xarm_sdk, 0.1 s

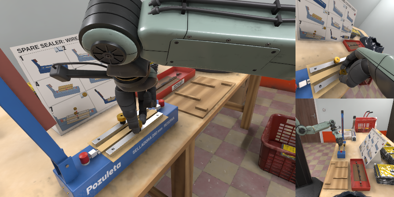R 91 550 96, 0 0 -100, 99 17 0, 16, tips 20 37 148, 31 72 150, 8 72 149, -13 52 67. Base. Camera -239 406 352, 83 28 -48, 27 -96 -9
arm.set_servo_cartesian([90.8, 549.7, 96.4, 179.8, 0.2, 99.8])
arm.set_gripper_position(117)
arm.move_thumb(20.1, 37.3, 148.1)
arm.move_index(30.9, 72.3, 149.7)
arm.move_middle(8.2, 72.1, 149.5)
arm.move_ring(-13.4, 51.9, 67.2)
base.move(0.0, 0.0, 0.0)

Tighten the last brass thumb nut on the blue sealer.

arm.set_servo_cartesian([90.8, 549.9, 96.3, 179.8, 0.2, 101.0])
arm.set_gripper_position(5)
arm.move_thumb(21.6, 45.8, 146.1)
arm.move_index(29.7, 67.3, 148.1)
arm.move_middle(8.2, 67.6, 148.0)
arm.move_ring(-13.4, 52.0, 67.2)
base.move(0.1, -0.1, 0.0)
